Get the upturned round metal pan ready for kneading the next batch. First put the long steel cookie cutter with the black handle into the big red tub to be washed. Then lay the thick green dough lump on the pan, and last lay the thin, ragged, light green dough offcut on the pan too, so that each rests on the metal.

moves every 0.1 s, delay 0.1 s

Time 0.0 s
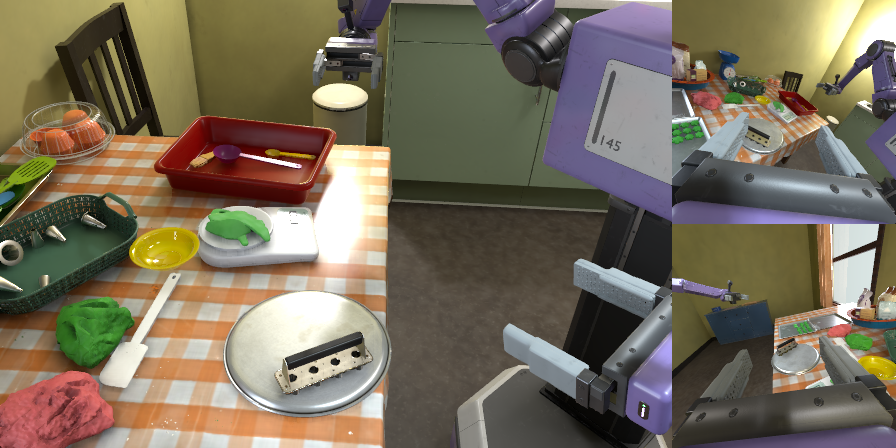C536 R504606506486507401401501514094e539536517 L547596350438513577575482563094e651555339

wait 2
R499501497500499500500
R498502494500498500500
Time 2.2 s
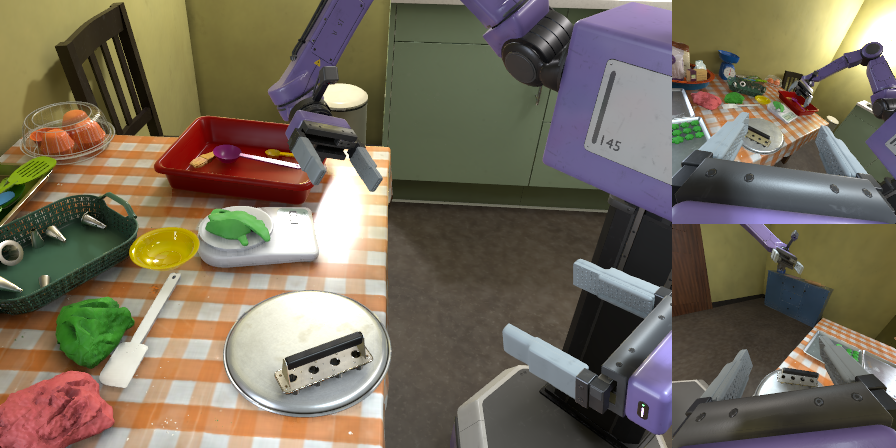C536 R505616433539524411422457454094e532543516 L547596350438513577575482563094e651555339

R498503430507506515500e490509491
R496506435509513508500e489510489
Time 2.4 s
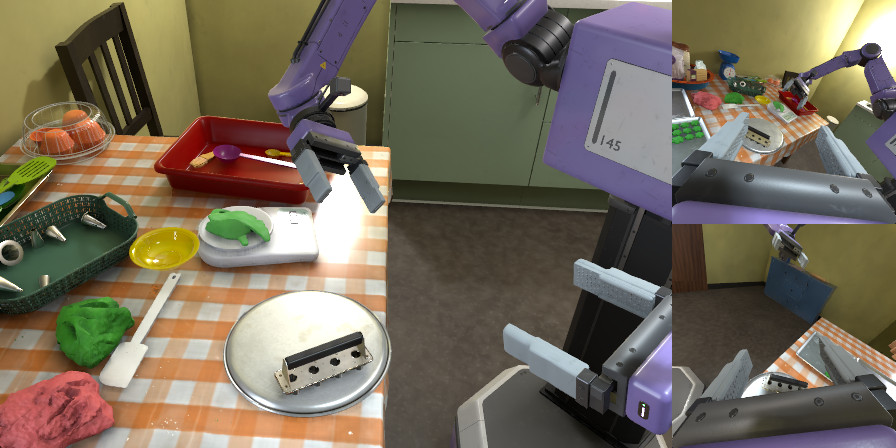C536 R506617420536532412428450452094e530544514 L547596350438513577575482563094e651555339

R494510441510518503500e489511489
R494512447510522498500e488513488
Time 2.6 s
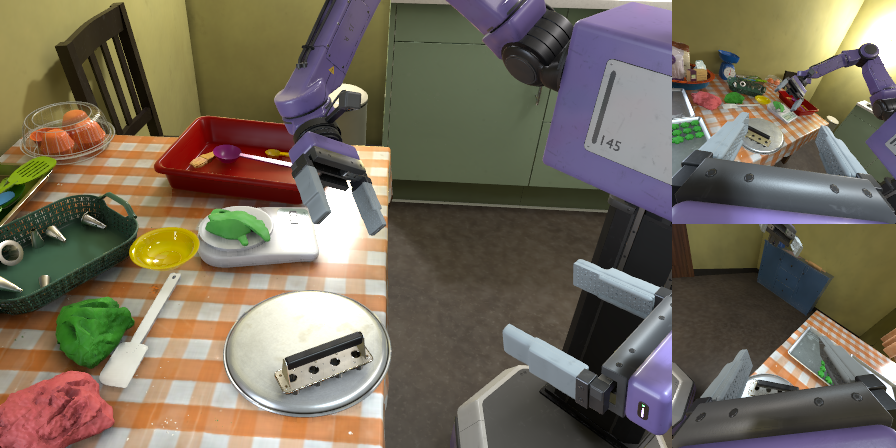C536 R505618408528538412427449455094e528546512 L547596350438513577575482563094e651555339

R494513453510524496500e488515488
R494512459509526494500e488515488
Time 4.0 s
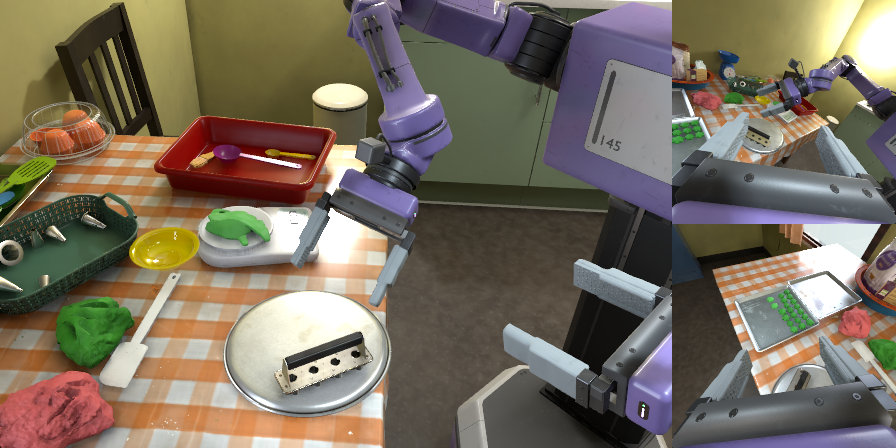C536 R499620385452562438414481547094e517566500 L547596350438513577575482563094e651555339

R502493518499524491500e496513497
R502494519499523491500e497511496
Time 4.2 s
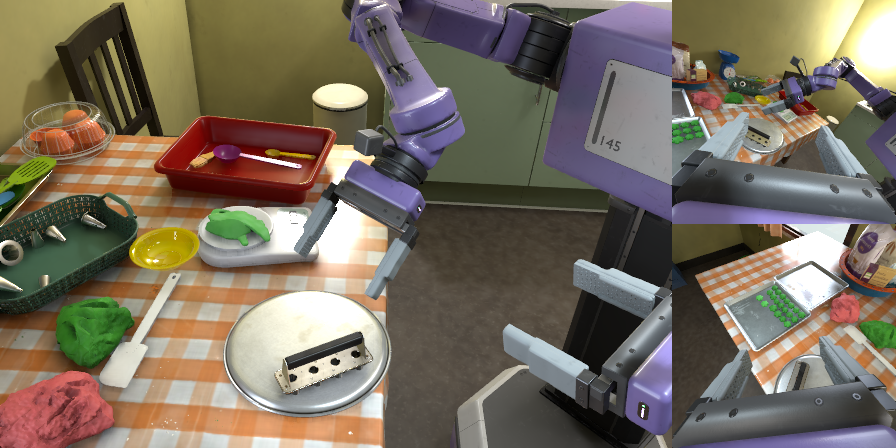C536 R499619388447565446421486560094e516568500 L547596350438513577575482563094e651555339

R503495519500521491500e497511497
R504496519500519491500e498510497
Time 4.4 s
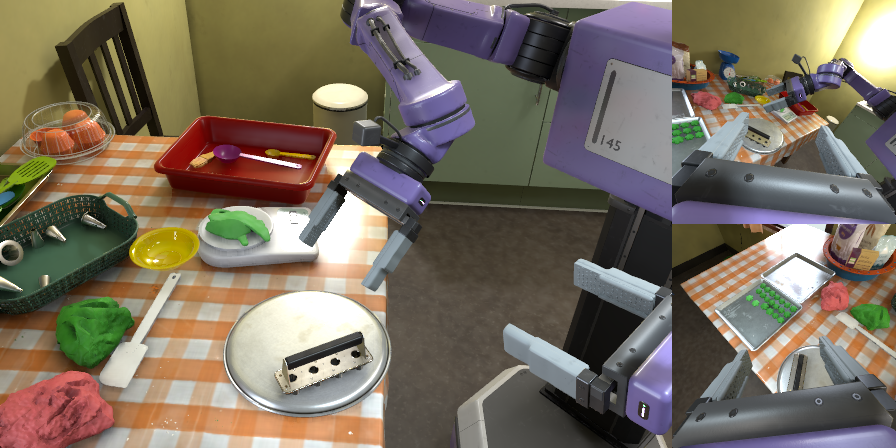C536 R500617391443568453430490571094e515570499 L547596350438513577575482563094e651555339

R505496518500517492500e498510498
R505497516500516493500e498508499
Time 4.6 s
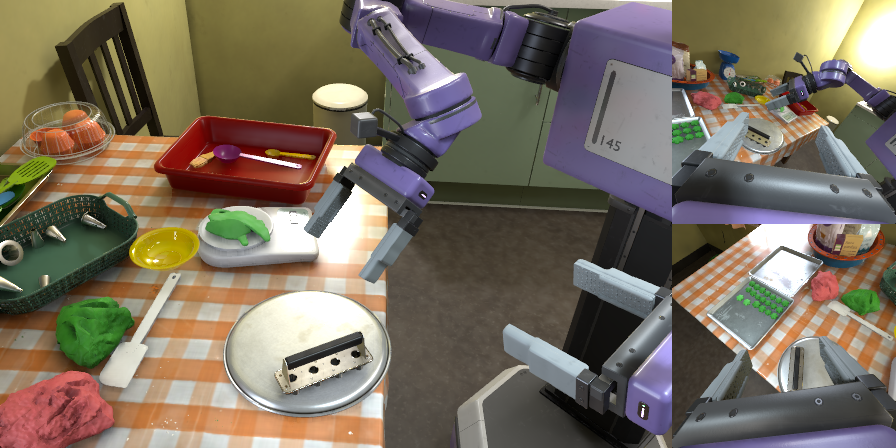C536 R500617394442571460438494578094e515572499 L547596350438513577575482563094e651555339

R505497515500514494500e498508499
R504498512500511495500e499505498
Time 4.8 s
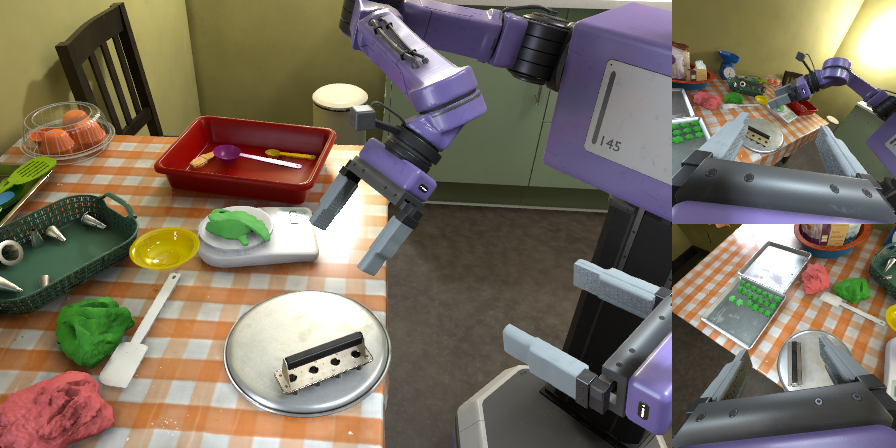C536 R501616397442573465445497584094e514574499 L547596350438513577575482563094e651555339

R503498510500509496500e499504500
R503499507500507497500e499503500
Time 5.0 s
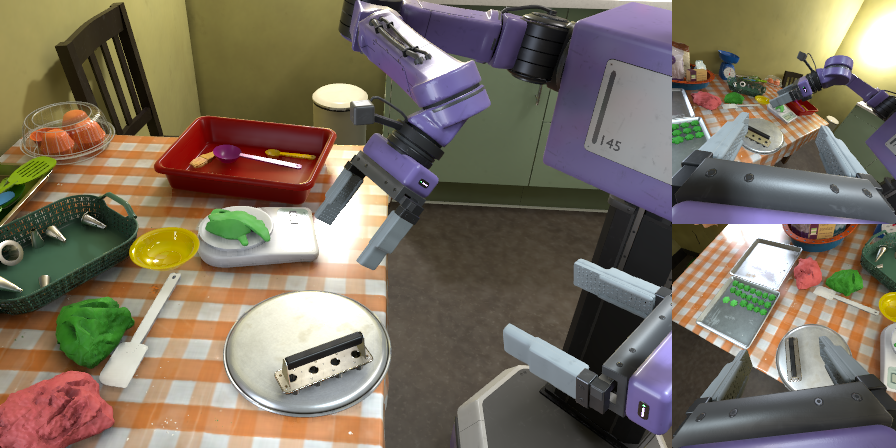C536 R502616400442575469451498587094e514575498 L547596350438513577575482563094e651555339

R503499505500505498500e499503500
hold
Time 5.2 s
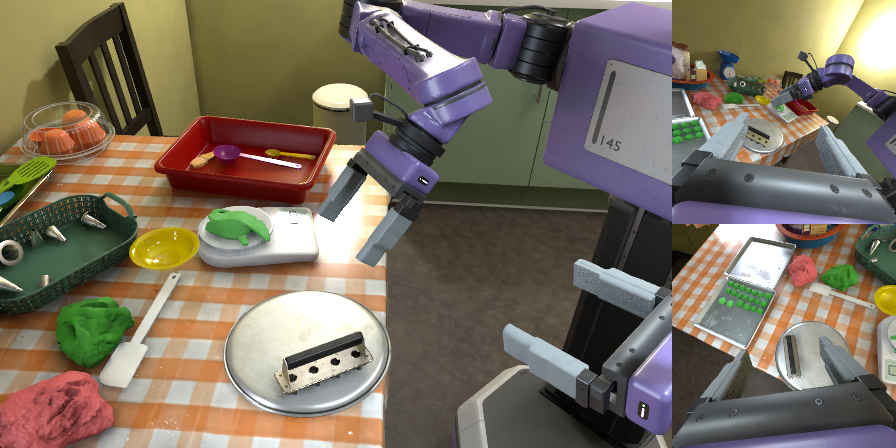C536 R502616401442576471455499589094e514576498 L547596350438513577575482563094e651555339

hold
hold
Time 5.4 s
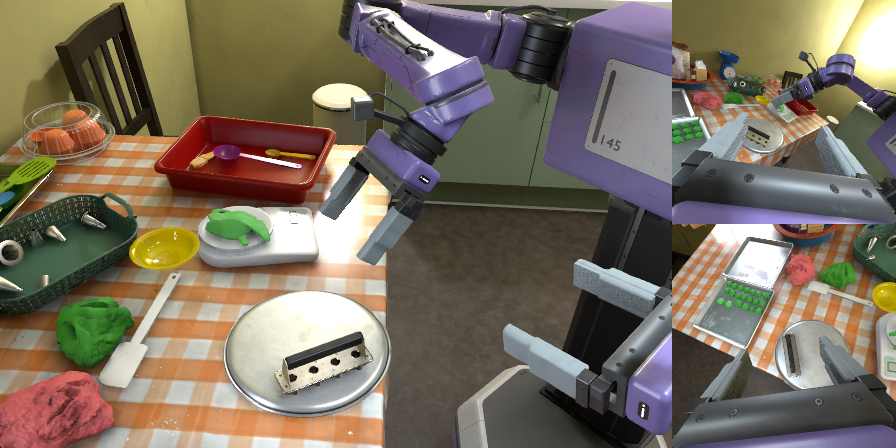C536 R503615401442576472456500590094e514576498 L547596350438513577575482563094e651555339

R500501500
R500504500e500504501 L500504500e500504500
R500510500e500510501 L500510500e500510500
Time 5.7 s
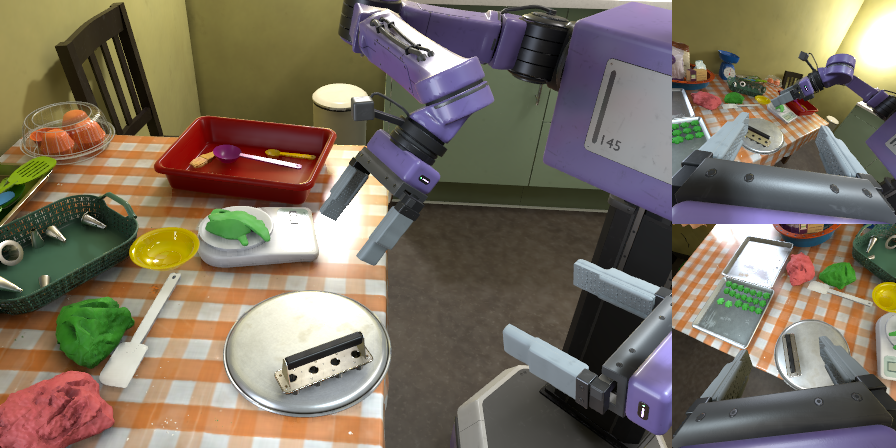C536 R503615401442576472456500590094e514576498 L547596350438513577575482563094e651555339

R500518500e500518501 L500518500e500518500
R499525500e500524501 L500525500e500524500
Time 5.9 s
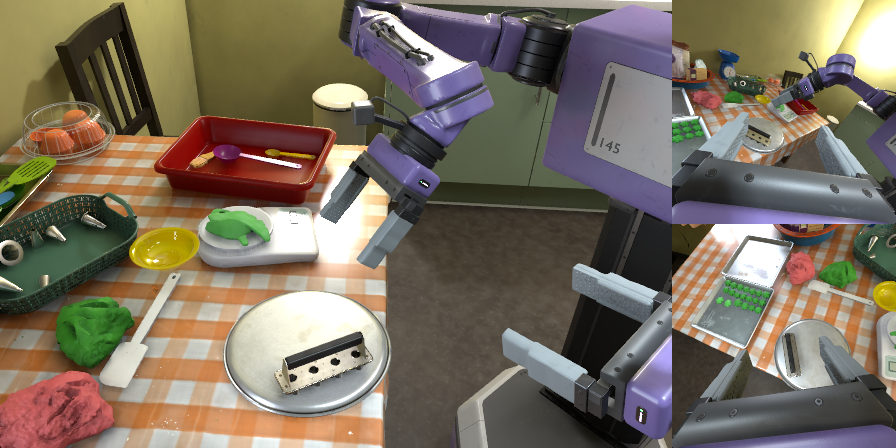C536 R503618401442576472456500590094e514577498 L547598350438513577575482563094e651556339

R499531500e500528501 L500531500e499528499
R500530500e500528501 L500530500e499528499
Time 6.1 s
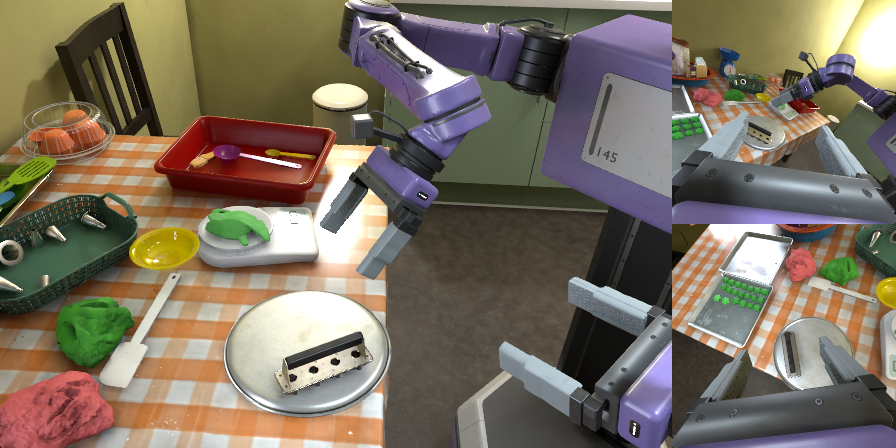C536 R503622401442576472456500590094e514581498 L547603350438513577575482563094e651560339

R500527500e500526501 L500527500e500526500
R501526500e500526501 L500526500e500526500
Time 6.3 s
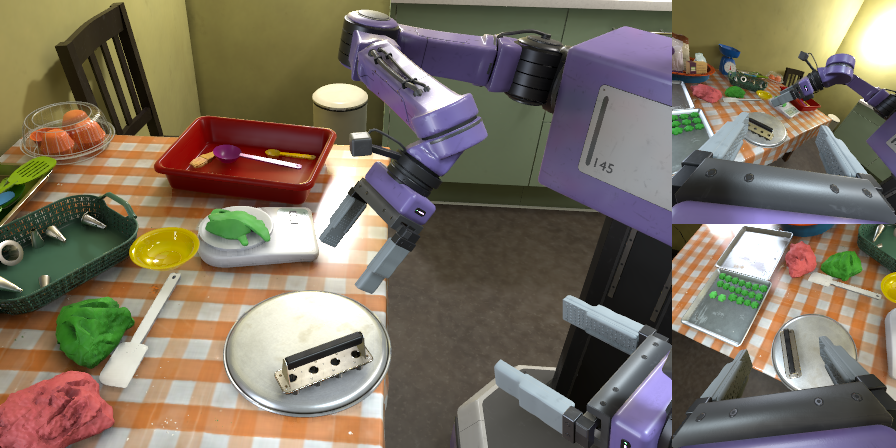C536 R503628401442576472456500590094e514586498 L547608350438513577575482563094e651565338

R500526501e500526501 L501526500e500526500
R500526500e500526501 L500526500e500526500
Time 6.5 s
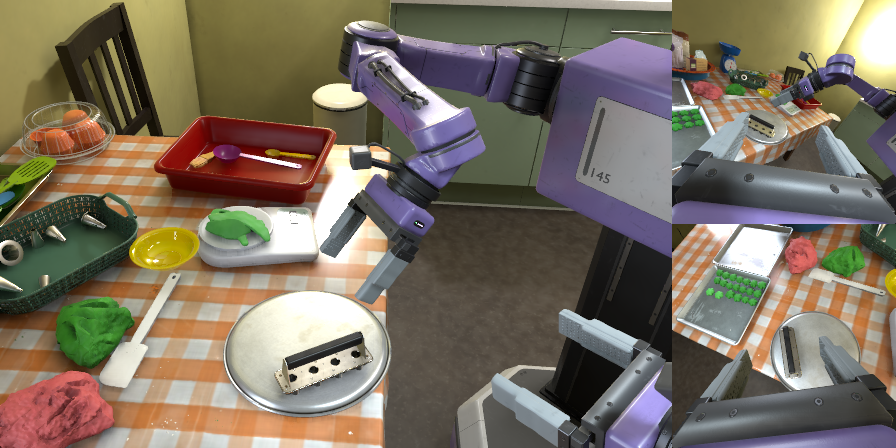C536 R503631401442576472456500590094e514591498 L547612350438513577575482563094e651570339

R500525500e500526501 L500525500e501525500
R500524500e500525500 L500524501e500525500
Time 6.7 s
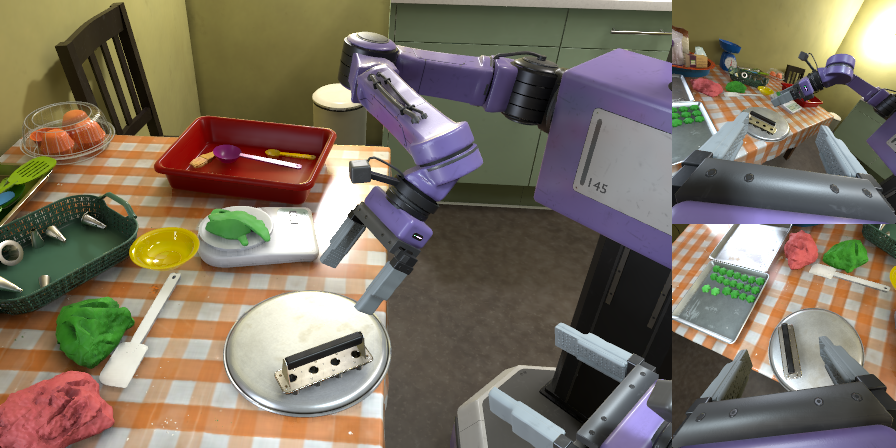C536 R503637401442576472456500590094e514596498 L547618350438513577575482563094e651575338

R500524500e500525501 L500524501e501525500
R500525500e500525501 L500524500e500525500
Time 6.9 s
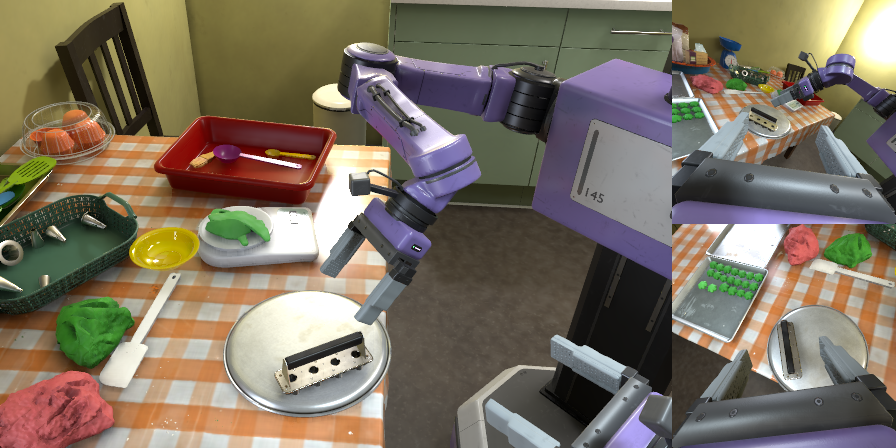C536 R503641401442576472456500590094e514600498 L547621350438513577575482563094e651579338

R500525500e500525501 L500525500e500525500
R500524500e500524501 L500524500e500524500
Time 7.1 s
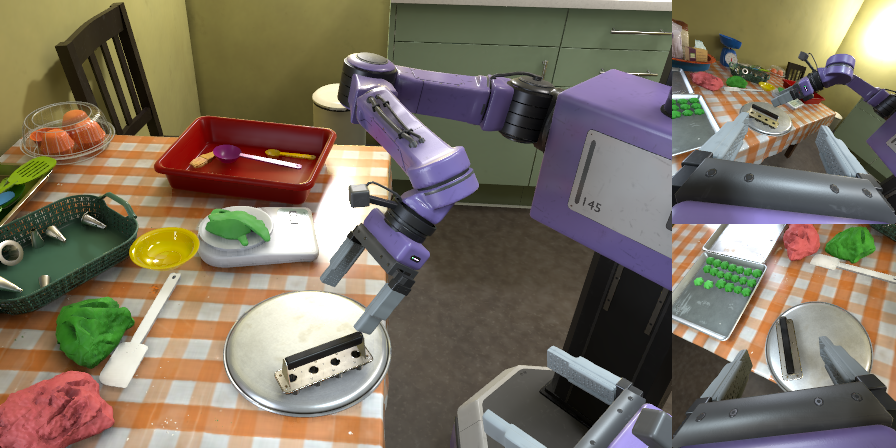C536 R503646401442576472456500590094e514605498 L547626350438513577575482563094e651584338

R500519500e500522501 L500519500e501522501
R500512500e500516501 L500512500e502516501
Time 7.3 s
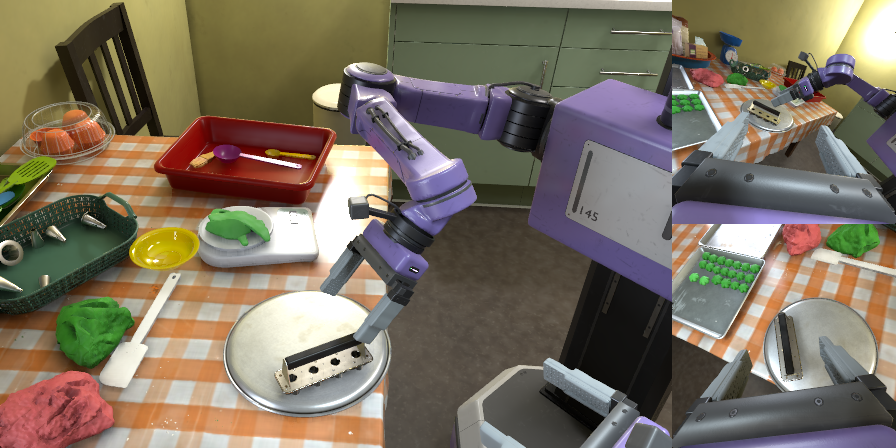C536 R503651401442576472456500590094e514609498 L547631350438513577575482563094e651588338

hold
hold
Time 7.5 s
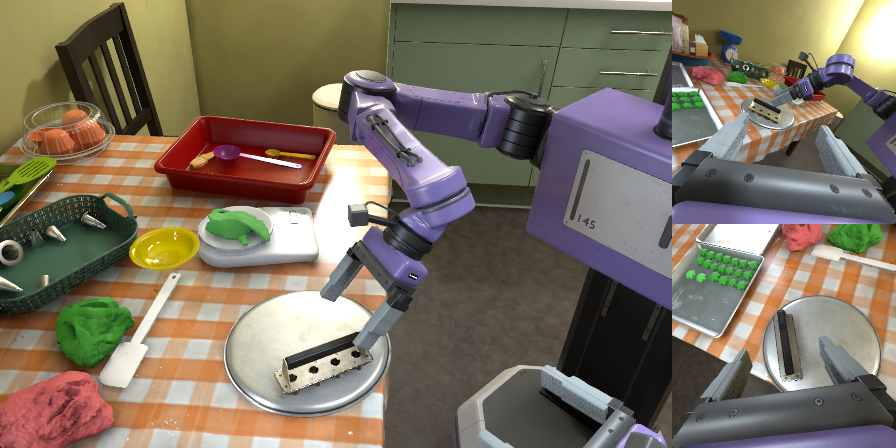C536 R503653401442576472456500590094e514612498 L547633350438513577575482563094e651592339

hold
hold
hold
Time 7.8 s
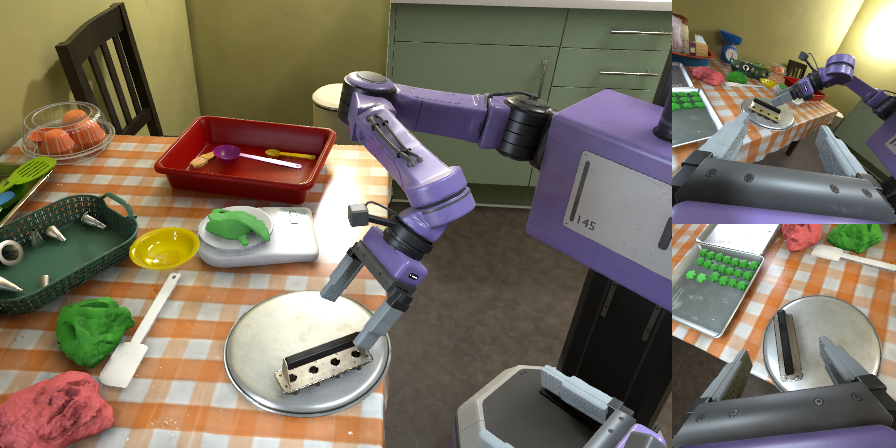C536 R503652401442576472456500590094e514613498 L547633350438513577575482563094e651592339

R497506499500500499460 L500500500
R493512497500500499460
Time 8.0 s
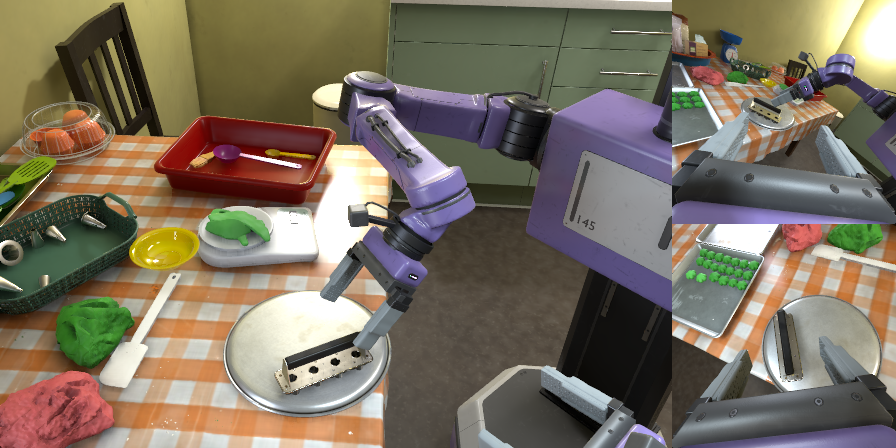C536 R503653401442576472456500590093e514613498 L547633350438513577575482563094e651592339

R487523494500501499465
R482530491 L500500500
